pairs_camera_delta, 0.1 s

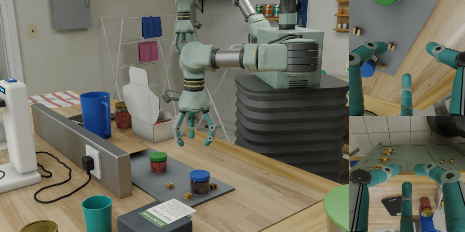R 50 -309 1902, 3 96 28, 6 27 -96, 28, tips 0 -22 146, 19 11 146, -19 11 146. L 56 67 1175, 0 96 27, -7 -27 96, 68, tips 0 41 147, 36 -21 147, -36 -21 147. Base. Camera 508, -3 -96 -28

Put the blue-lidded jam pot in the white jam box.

R: position x=+0 y=+0 z=+0 grip=+1 thumb thumb_x=+0 thumb_y=+0 thumb_z=+0 index index_x=+0 index_y=+0 index_z=+0 middle middle_x=+0 middle_y=+0 middle_z=+0 | L: position x=+6 y=+18 z=-60 rotation rx=-0.2 ry=-7.1 rz=-2.6 grip=+1 thumb thumb_x=+0 thumb_y=+0 thumb_z=+0 index index_x=+0 index_y=+0 index_z=+0 middle middle_x=+0 middle_y=+0 middle_z=+0 | base forward=+0 left=+0 turn_left=+0.0
